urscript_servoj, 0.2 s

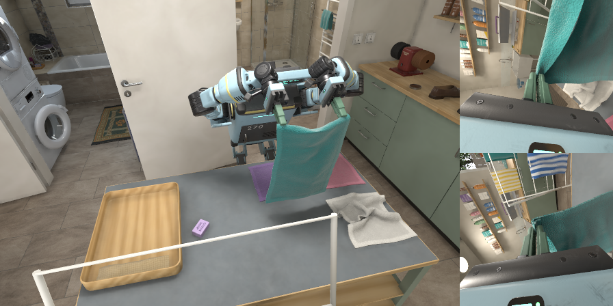R joints 156 23 -81 79 -116 82 -35, 660 -117 461, 89 0 -46, -46 -1 -89, 5. L joints 155 20 -81 78 63 -84 -33, 658 97 459, 89 1 -46, -46 1 -89, 5. Torso joints 337. Base. Camera 1370 -410 910, -79 13 -60, 19 98 -4
servoj([2.7179, 0.3931, -1.4193, 1.3724, -2.0174, 1.4307, -0.6049]) # right
rq_move(244) # right
servoj([2.7097, 0.3430, -1.4054, 1.3535, 1.1020, -1.4594, -0.5797]) # left
rq_move(244) # left
set_torso([0.337])
set_base([0.000, 0.000, 0.0000])

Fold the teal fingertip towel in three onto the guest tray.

servoj([2.7178, 0.3724, -1.4208, 1.3174, -2.0300, 1.4035, -0.6331]) # right
rq_move(240) # right
servoj([2.7092, 0.3169, -1.4069, 1.2911, 1.0858, -1.4318, -0.6123]) # left
rq_move(240) # left
